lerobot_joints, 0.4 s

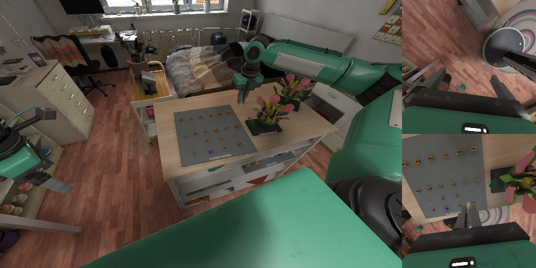R joints 102 67 -94 107 96 -94 48, 548 -381 1079, 1 1 -100, -14 -99 -1, 10. L joints 98 66 -81 133 -76 100 -168, 411 285 1103, -1 0 -100, -83 -55 0, 110. Torso joints 659. Base. Camera 136 -19 1448, 60 -24 -76, -36 -93 1
{"right_j1.pos": 101.9, "right_j2.pos": 67.4, "right_j3.pos": -94.4, "right_j4.pos": 107.1, "right_j5.pos": 96.2, "right_j6.pos": -93.7, "right_j7.pos": 47.8, "right_grip.pos": 9, "left_j1.pos": 98.4, "left_j2.pos": 65.9, "left_j3.pos": -81.2, "left_j4.pos": 133.2, "left_j5.pos": -76.5, "left_j6.pos": 100.1, "left_j7.pos": -167.8, "left_grip.pos": 100, "t1.pos": 658.6, "forward.pos": 0.0, "left.pos": 0.0, "turn_left.pos": 0.0}

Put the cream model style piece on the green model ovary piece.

{"right_j1.pos": 103.5, "right_j2.pos": 76.7, "right_j3.pos": -96.1, "right_j4.pos": 99.2, "right_j5.pos": 94.1, "right_j6.pos": -95.5, "right_j7.pos": 30.6, "right_grip.pos": 0, "left_j1.pos": 98.6, "left_j2.pos": 65.9, "left_j3.pos": -81.1, "left_j4.pos": 133.0, "left_j5.pos": -76.3, "left_j6.pos": 100.3, "left_j7.pos": -167.8, "left_grip.pos": 100, "t1.pos": 656.8, "forward.pos": -0.1, "left.pos": 0.0, "turn_left.pos": 0.0}
